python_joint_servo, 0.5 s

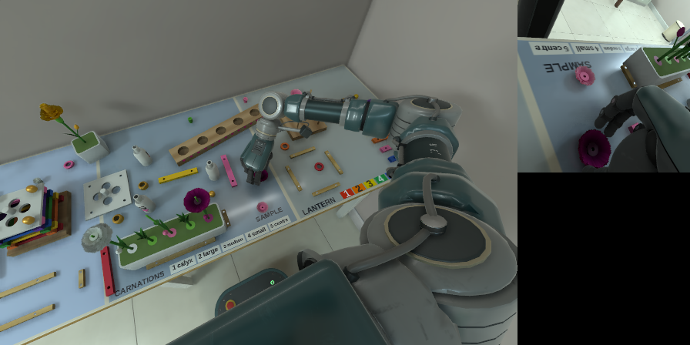R joints 55 57 -76 97 107 -76 -94, 408 -180 24, 0 1 -100, -57 82 0, 43, tips 15 14 125, 24 73 126, 6 71 126, -10 40 66, -21 39 60. Torso joints 713. Base. Head -26 60. Camera 113 -33 617, 45 -21 -87, -43 -90 0
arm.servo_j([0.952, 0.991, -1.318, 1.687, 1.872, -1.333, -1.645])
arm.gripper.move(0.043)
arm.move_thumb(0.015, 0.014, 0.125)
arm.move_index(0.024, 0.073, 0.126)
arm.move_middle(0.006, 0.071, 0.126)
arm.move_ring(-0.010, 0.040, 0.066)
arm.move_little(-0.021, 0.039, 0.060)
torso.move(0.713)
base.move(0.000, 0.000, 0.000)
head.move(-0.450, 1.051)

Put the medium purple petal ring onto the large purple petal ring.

arm.servo_j([0.971, 1.006, -1.304, 1.714, 1.883, -1.354, -1.622])
arm.gripper.move(0.026)
arm.move_thumb(0.016, 0.022, 0.124)
arm.move_index(0.023, 0.067, 0.125)
arm.move_middle(0.006, 0.065, 0.124)
arm.move_ring(-0.010, 0.040, 0.064)
arm.move_little(-0.021, 0.039, 0.058)
